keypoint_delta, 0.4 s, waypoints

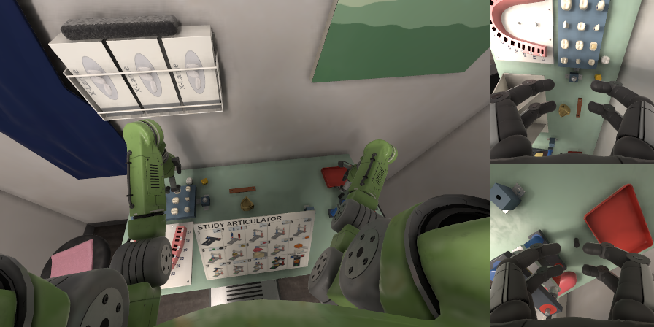R 467 745 380, 0 100 0, 49 0 87, 29, tips 19 -22 130, 18 22 131, -18 22 130, -18 -22 131. L -270 604 329, 0 100 0, -16 0 99, 49, tips 18 32 130, 18 -32 131, -18 -32 130, -18 32 131. Base. Head -7 56. Camera 1670, 0 83 56, 100 0 0

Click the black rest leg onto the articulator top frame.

R515540491481500523521500480t500500500i500501500m500501500r500500500 L500500500i500500500m500500500r500500500 B500500500
